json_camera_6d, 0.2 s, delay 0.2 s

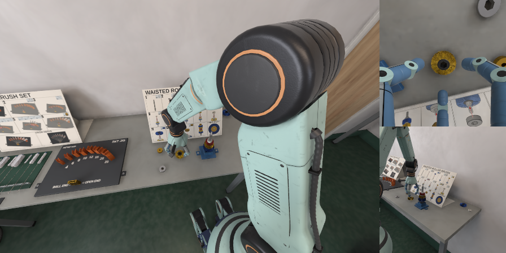R -53 121 656, 1 65 76, -75 -50 43, 64, tips 0 -40 147, 35 20 147, -35 20 146. Base. Camera 634, 0 -64 -77
{"arm": {"position": [-0.053, 0.121, 0.656], "rotation": [-0.663, 0.575, -0.479, -0.748, -0.501, 0.435], "gripper": 0.064, "thumb": [0.000, -0.040, 0.147], "index": [0.035, 0.020, 0.147], "middle": [-0.035, 0.020, 0.146]}, "base": [0.000, 0.000, 0.000]}

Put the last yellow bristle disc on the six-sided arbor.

{"arm": {"position": [-0.053, 0.128, 0.665], "rotation": [-0.670, 0.571, -0.475, -0.743, -0.506, 0.439], "gripper": 0.064, "thumb": [0.000, -0.040, 0.147], "index": [0.035, 0.020, 0.147], "middle": [-0.034, 0.020, 0.147]}, "base": [0.000, 0.000, 0.000]}
